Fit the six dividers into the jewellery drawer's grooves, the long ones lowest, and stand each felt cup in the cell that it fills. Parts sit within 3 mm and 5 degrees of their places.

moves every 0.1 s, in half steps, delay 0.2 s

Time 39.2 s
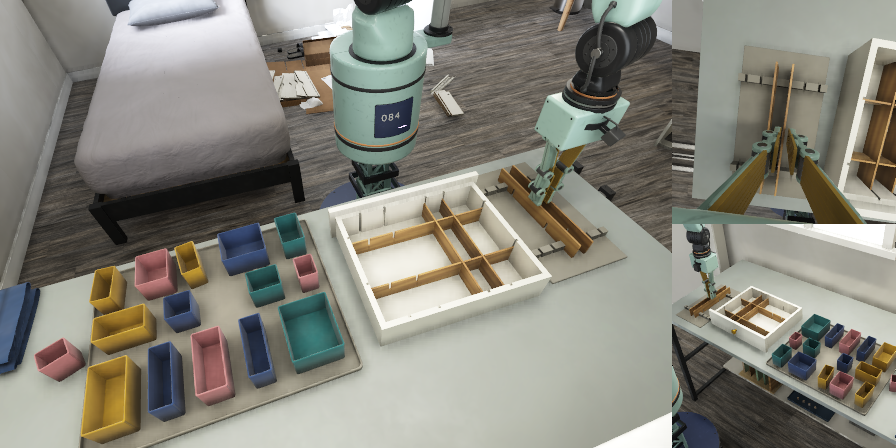C547 R610657409500600500405500469013e592459437

R500524502
R500510502
hold
hold
R500498500500500500487
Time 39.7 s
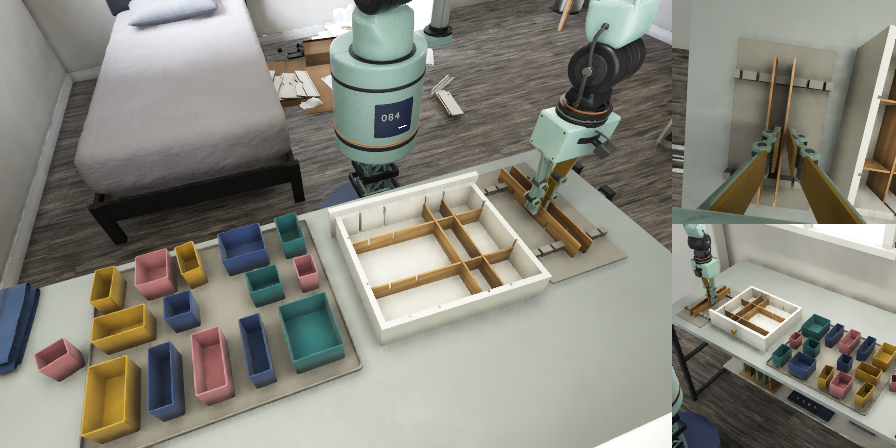C547 R610663410500600500405500469013e594464434

hold
R500500500
hold
hold
hold
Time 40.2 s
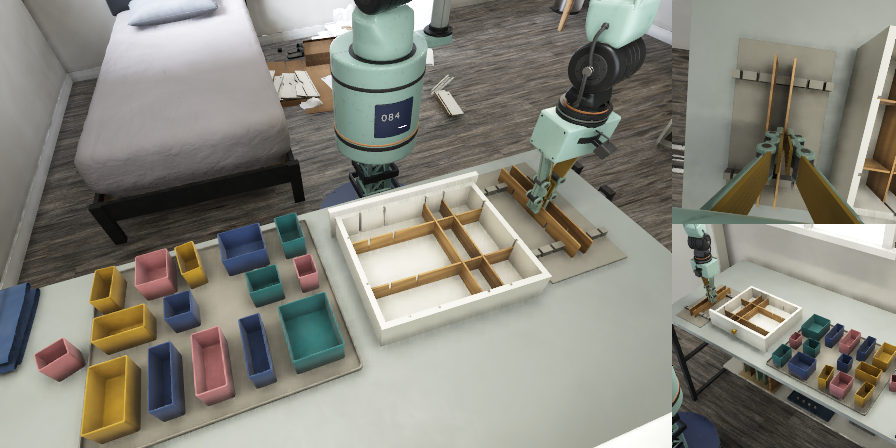C547 R610663410500600500405500469003e594464434

R500486500
R500464500
R498430500
R491406494
R461404482
R429418467
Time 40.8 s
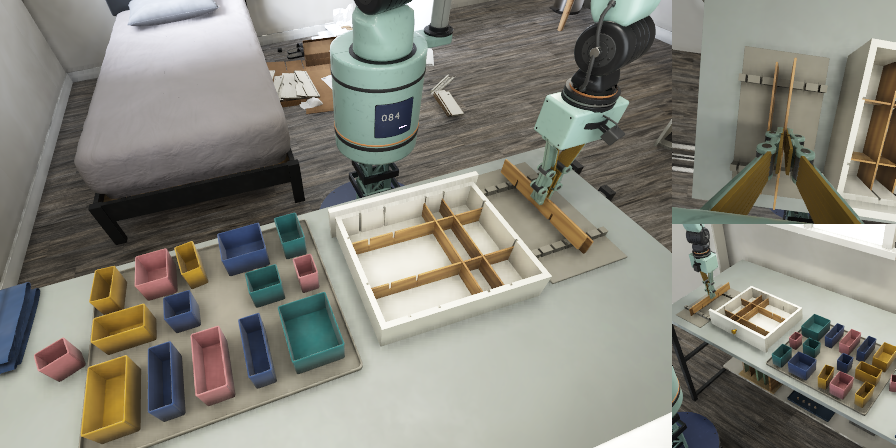C547 R610649409500600499405500469003e587453442

R401450455
R386476448
R381496443
R380500447
R378502446
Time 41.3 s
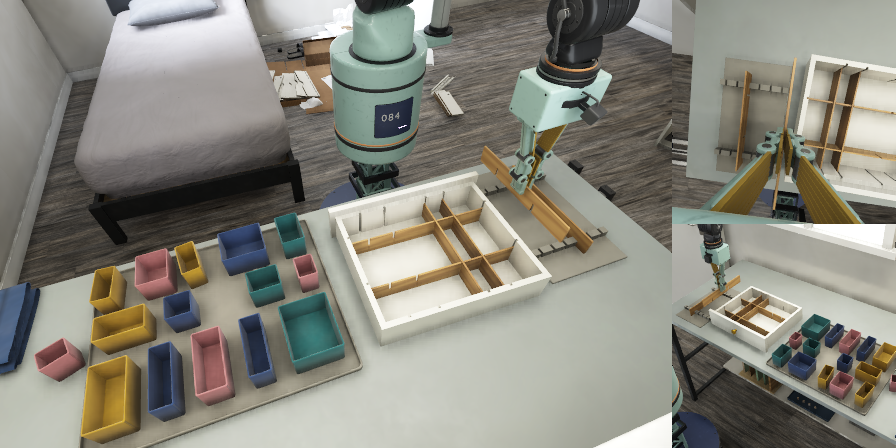C547 R588637399502600501405502469003e568445444

R378502446
R378502446
R378502446
R378504446
R382506447
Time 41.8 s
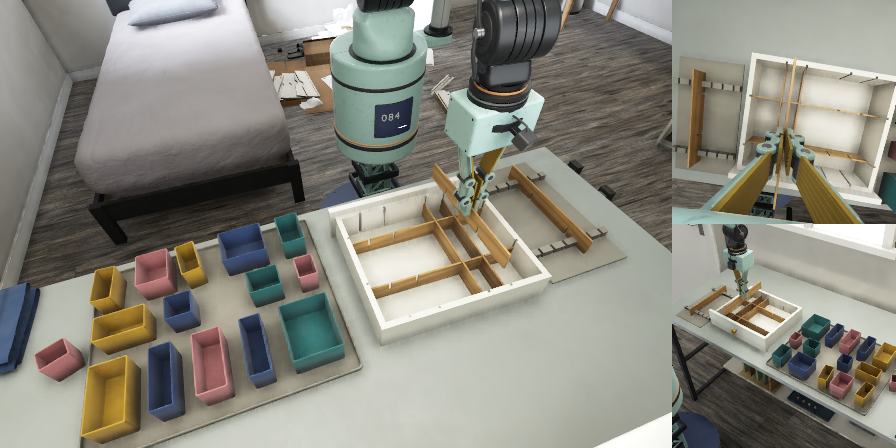C547 R556637385503600501405503469003e547446436

R401514455
R423520466
R455526481
R479528494
R494520499
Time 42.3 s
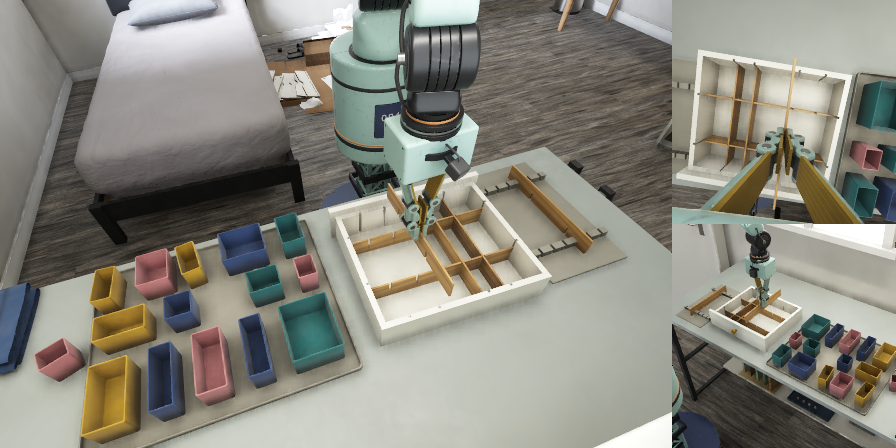C547 R530640374502600501405502469003e529450428

hold
hold
hold
R500506500500504500500
R500512500500506500500
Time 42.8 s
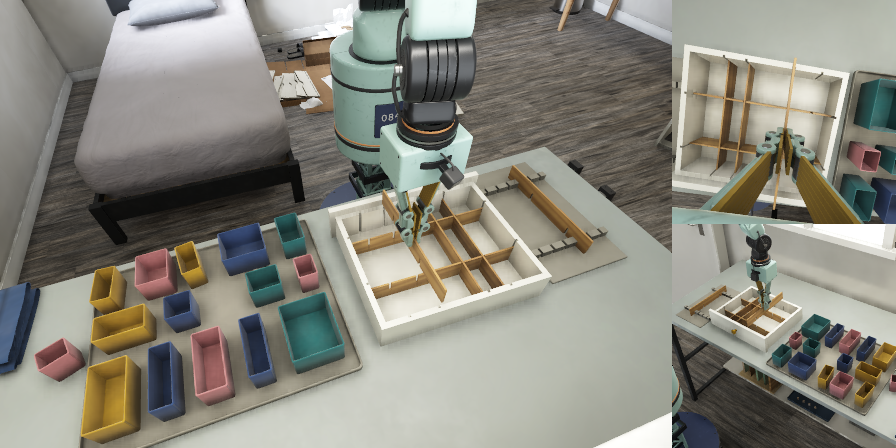C547 R529643373500600500405500469003e528452425

R500514498
R500512500
R500512500
R500512500
hold
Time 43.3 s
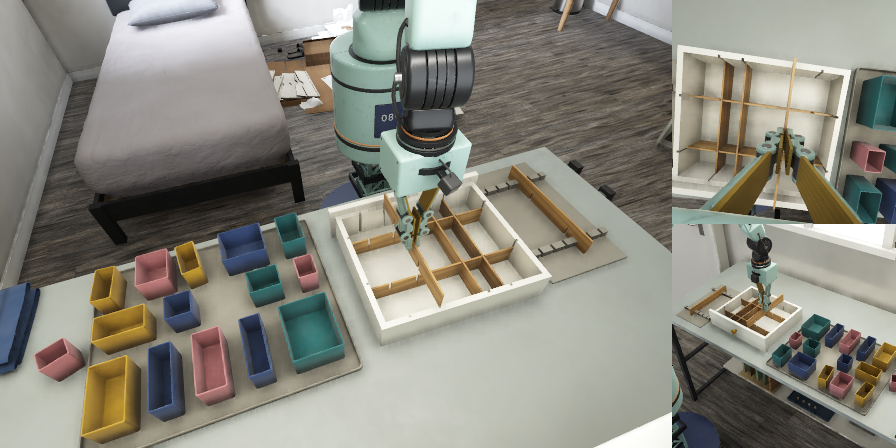C547 R529646373500600500404500472003e529454423

hold
hold
R500514500
R500528500
R500542500
